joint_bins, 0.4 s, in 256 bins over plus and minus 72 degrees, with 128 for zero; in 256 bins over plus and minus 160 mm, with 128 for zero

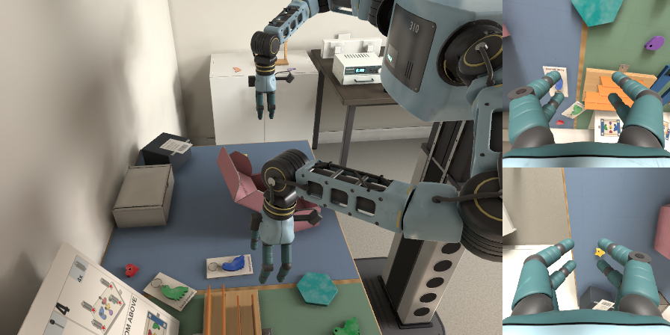R joints 92 69 -110 117 82 -73 -41, 406 -280 151, 1 1 -100, 0 100 1, 32, tips 19 -24 131, 19 24 131, -19 24 131, -19 -24 131. L joints 42 63 -60 109 59 -78 -40, 457 296 107, 15 4 -99, -13 99 2, 70, tips 18 43 131, 19 -44 131, -19 -43 131, -19 43 131. Torso joints 782. Base. Camera 507 770 690, -4 -81 -59, -100 6 -2

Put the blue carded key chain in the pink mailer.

128 128 128 129 128 128 128 73 128 128 128 128 128 128 128 128 128 128 128 128 144 89 121 77 127 124 112 161 128 128 128 128 128 128 128 128 128 128 128 128 129 128 128 128
